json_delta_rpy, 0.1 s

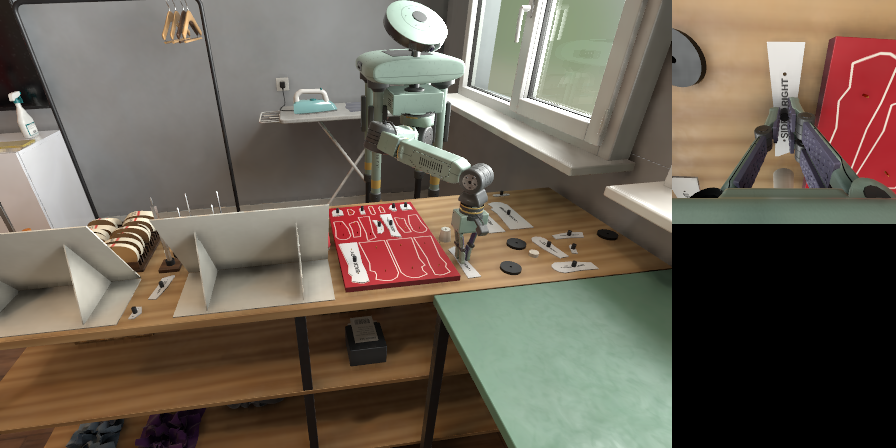R 808 2 25, 0 -1 -100, 8 -100 1, 9. Base. Camera 1706 -427 666, -87 5 -49, 8 100 -4

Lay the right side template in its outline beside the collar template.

{"arm": {"position": {"x": -0.7, "y": -0.8, "z": 8.2}, "rotation": {"roll": 0.0, "pitch": 0.0, "yaw": 0.5}, "grip": 0.00}}
